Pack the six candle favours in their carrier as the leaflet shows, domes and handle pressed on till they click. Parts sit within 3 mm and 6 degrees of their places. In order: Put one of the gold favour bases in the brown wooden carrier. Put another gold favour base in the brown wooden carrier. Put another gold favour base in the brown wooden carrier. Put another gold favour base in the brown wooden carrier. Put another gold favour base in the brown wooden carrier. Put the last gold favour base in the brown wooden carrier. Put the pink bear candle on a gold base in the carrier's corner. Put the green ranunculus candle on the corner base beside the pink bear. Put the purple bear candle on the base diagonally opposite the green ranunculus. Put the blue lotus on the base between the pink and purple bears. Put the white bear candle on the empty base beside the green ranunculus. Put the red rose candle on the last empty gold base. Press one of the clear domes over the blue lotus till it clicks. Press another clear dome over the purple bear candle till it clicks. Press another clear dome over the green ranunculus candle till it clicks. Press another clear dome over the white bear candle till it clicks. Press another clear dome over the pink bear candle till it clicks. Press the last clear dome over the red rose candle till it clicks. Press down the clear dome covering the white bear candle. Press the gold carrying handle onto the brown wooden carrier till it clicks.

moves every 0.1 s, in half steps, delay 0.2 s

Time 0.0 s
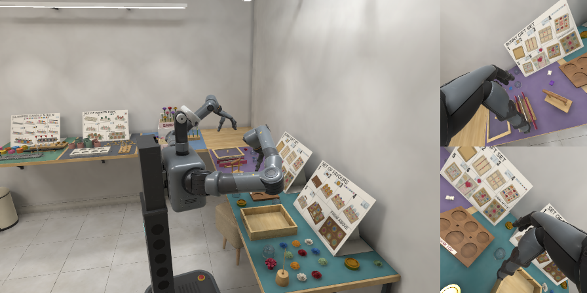C520 R562660595500600501594500535096t517487622i529606624m506607625r482607621e552630498 L511637698499600500406500466096t517513622i529394623m506393625r482393621e421648686

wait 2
Lr501511502
Lr504542495
Lr505563468
Lr504553450
Lr501526455
hold
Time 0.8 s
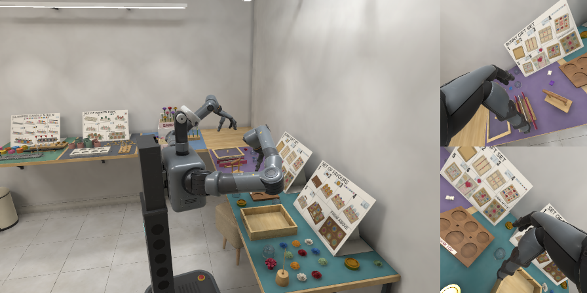C520 R562660595500600501594500534096t517487622i529606624m506607625r482607621e552630498 L511637698499600500406500466096t517513622i529394623m506393625r486435615e421648686

hold
Lr500499495
hold
Rr501490501
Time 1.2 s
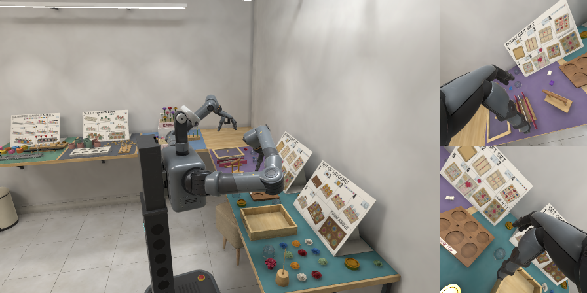C520 R562660595500600501594500534096t517487622i529606624m506607625r482607621e552630498 L511637698499600500406500466096t517513622i529394623m506393625r487461570e421648686

Rr504458495
Rr505437468
Rr504447448
Rr501475453
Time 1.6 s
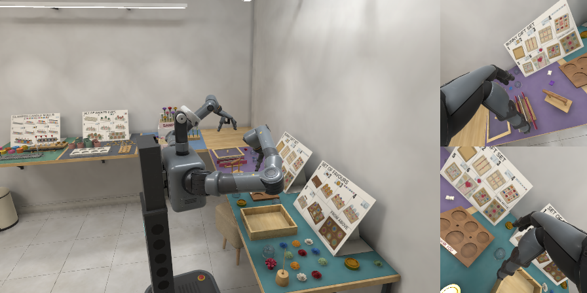C520 R562660595500600501594500534096t517487622i529606624m506607625r483592622e552630498 L511637698499600500406500466096t517513622i529394623m506393625r487460567e421648686

hold
Rr500500492
Rr500500497
hold
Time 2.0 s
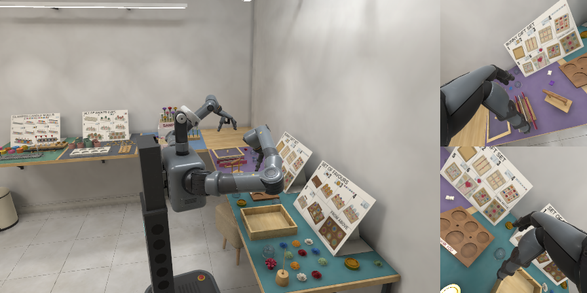C520 R562660595500600501594500534096t517487622i529606624m506607625r487540570e552630498 L511637698499600500406500466096t517513622i529394623m506393625r487460567e421648686

R496502501504502504500
R488506505509504510500
R481508509513506515500
R474508510517508522500
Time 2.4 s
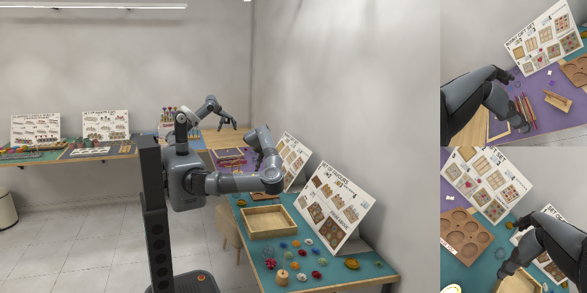C520 R561660595499600502594501534096t517487622i529606624m506607625r487540567e552630498 L511637698499600500406500466096t517513622i529394623m506393625r487460567e421648686

R468508512522512531500
R461508513527516540500
R455504516530520546500
R452496516534526553500
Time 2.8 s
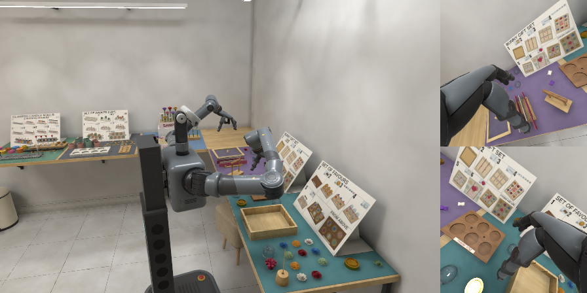C520 R555662598482597515595513529096t517487622i529606623m506607625r487540567e552635497 L511637698499600500406500466096t517513622i529394623m506393625r487460567e421648686

R451486514536530562500e491542478
R454478512536534570500e488546468
R458466510535538579500
R464452508535542587500
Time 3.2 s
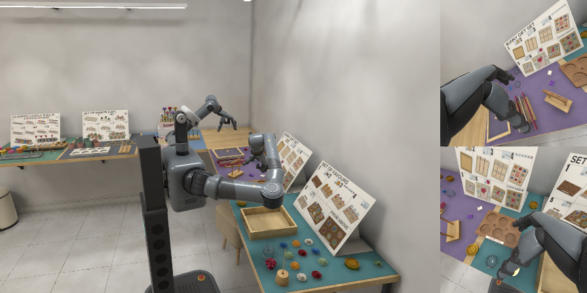C520 R544660602452576543588544518096t517487622i529606623m506607625r487540567e551644493 L511637698499600500406500466096t517513622i529394623m506393625r487460567e421648686

R471440507535544597500e478560469
R483424507537544611500e475558472
R501410513540542620500e474560477
R520408520540538617500e478554490
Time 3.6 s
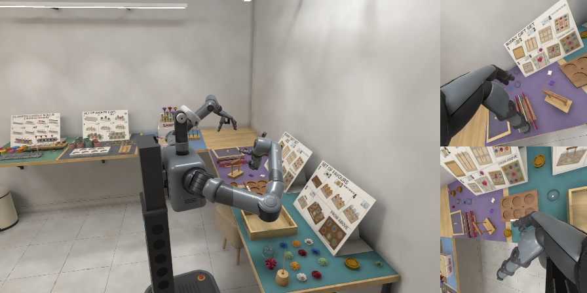C520 R536648605438523575548587513096t517487622i529606623m506607625r487540567e547656486 L511637698500600500406500466096t517513622i529394623m506393625r487460567e421648686

R537418526539532610500e483546499
R549432531538530600500e488538508
R562450533533530591500e493532517
R570468534528530588500e497528521
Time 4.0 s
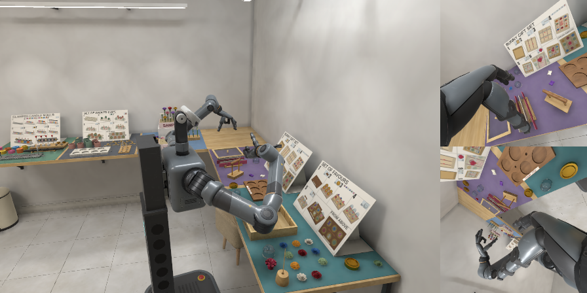C520 R540626609472456586472589536096t517487622i529606623m506607625r487540567e543667484 L511636698499600500406500466096t517513622i529394623m506393625r487460567e421648686

R577492533523530586500e499526523
R582512532519532585500e500522524
R586532528515534586500e500518524
R590548519512534589500e500516524
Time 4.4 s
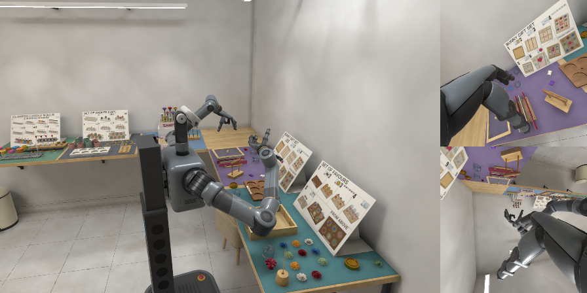C520 R557618616528440574435545561096t517487622i529606623m506607625r487540567e542672488 L511637698499600500406500466096t517513622i529394623m506393625r487460567e421648686

R589562509509534591500
R588572499507536593500
R580578488509538594500
R571580477509538594500e505500514
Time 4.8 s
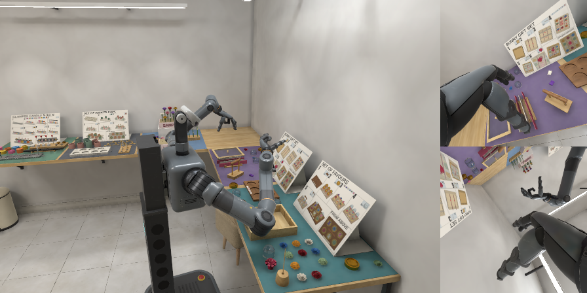C520 R579628619577471557439494579096t517487622i529606623m506607625r487540567e542676493 L511637698499600500406500466096t517513622i529394623m506393625r487460567e421648686

R560580471512540594500e508494512
R547574463513542590500e508490512
R534570459512542586500e508488509
R521564457511542581500e509486508
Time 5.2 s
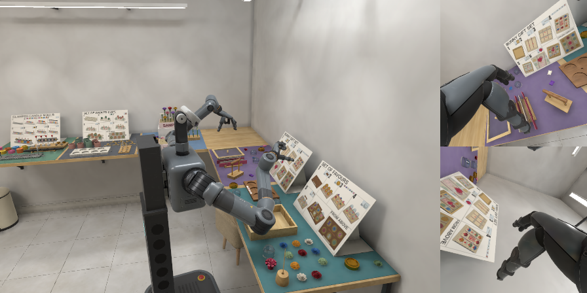C520 R596648614589530533481457588096t517487622i529606623m506607625r487540567e543676496 L511637698499600500406500466096t517513622i529394623m506393625r487460567e421648686

R507558456510542577500e509486508
R497548457509540570500e508486506
R489542461506538561500e507488505
R484536464503536554500e507488505
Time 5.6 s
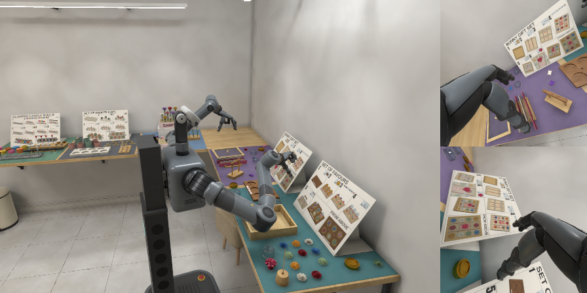C520 R600665605562577515537455581096t517487622i529606623m506607625r487540567e544674497 L511637698499600500406500466096t517513622i529394623m506393625r487460567e421648686

R481530466500534548500e507488507
R479524470498530540500e505490506
R477520475498526534500e504492504
R480514478497522527500e504492502
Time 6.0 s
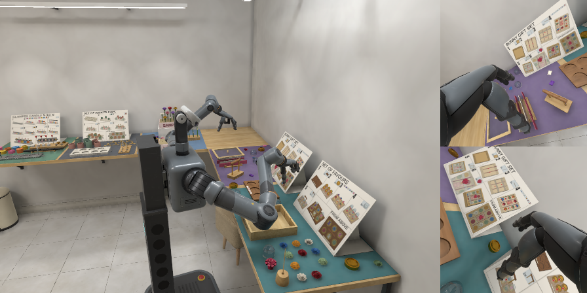C520 R596674596526596506572477565096t517487622i529606623m506607625r487540567e545672498 L511637698499600500406500466096t517513622i529394623m506393625r487460567e421648686

R484510482496516522500e504494502
R488508487496512517500e503496503
R492504491498508510500e501498501
R496502496498504504500e500498500
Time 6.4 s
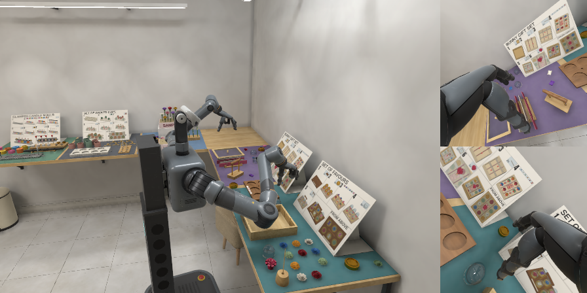C520 R590678591505600501585495552096t517487622i529606623m506607625r487540567e546670498 L511637698499600500406500466096t517513622i529394623m506393625r487460567e421648686

hold
hold
hold
R509494508501506501500t500504501i500496501m500495500 L501508489500506500500t500496501i500504501m500504500
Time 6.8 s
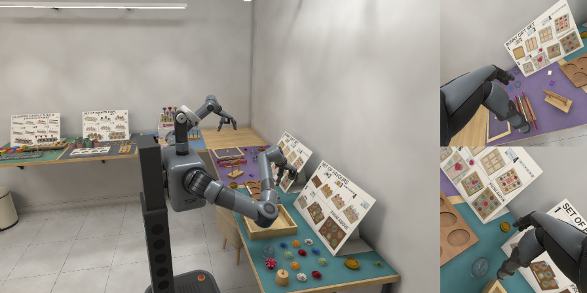C520 R589678590500600500587500549096t517487622i529606623m506607625r487540567e546670498 L511637698499600500406500466096t517513622i529394623m506393625r487460567e421648686

R520490517501514501500t500510502i499491501m500490500 L503518479499514499500t500490502i499509501m500510500
R532494527500522500500t500511501i499489501m500488500 L505528469499522499500t500489502i499511501m500512500
R540498536499528499500t500512501i499488500m500488500 L506534462500528500500t500489501i499512500m500512500
R549502542500532497500t500505501i500498500m500498500 L507540454500532500500t500496500i500501500m500501500
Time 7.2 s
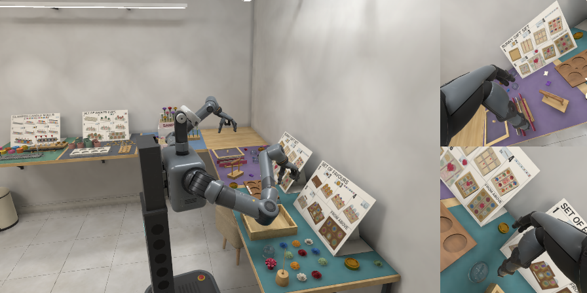C520 R592677592499600500591501542090t517494623i528599625m506600625r487540567e547669501 L512639695500600500404500473090t517507623i528401625m506400625r487460567e421650686

R553506544501534499500t500519501i499492501m500492500r500500498 L507544451500534500500t500483501i500507501m500507500r500500498
R550510541501534499500t500503500i500497500m500496500r500500501 L507546451500536500500t500499500i500503500m500504500r500501500
R543512536500530497500t500511500i499493500m500493500r500500499 L507546451500536500500t500498500i500503500r500500501
R532516527500524497500t500493499i500502499m500499500r500500501 L507546451500536500500t500502499i500499500m500502500r500500501
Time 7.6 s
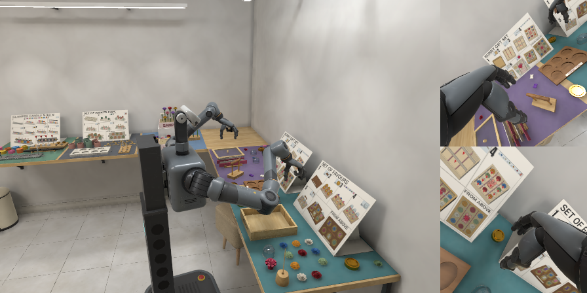C520 R603678602499600500598501519066t517508625i528590625m506591625r487540566e550665515 L513648685500600500400500498069t517494625i528409625m506408625r487460566e421657685

R522518518500518497500t500502500i500499500m500497500 L507548451500536500500t501484499i500506500m500509499r500499498
R511512509t500494499i500502500m500502500 L507548451500534500500t500502500i500501500m500501500r500500499
Rt500497499 L507548451499534501500t500496500i500502500m500502500
Rm500502500 L507546451499534501500t499509499i500497499m500495500r500500501
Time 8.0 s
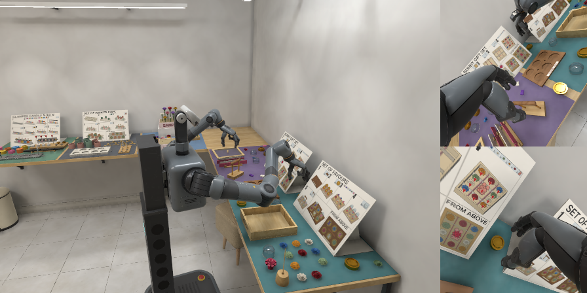C520 R609682607499600500600501503063t517508624i527588625m506587625r487540567e549662526 L515659674500600501403500525057t517488624i527413625m506415624r487459566e421664683

L507548454500536500500m500497500r500500501
L507550456500536500500
L508552455499534499500t500502500
L507552456499534499500
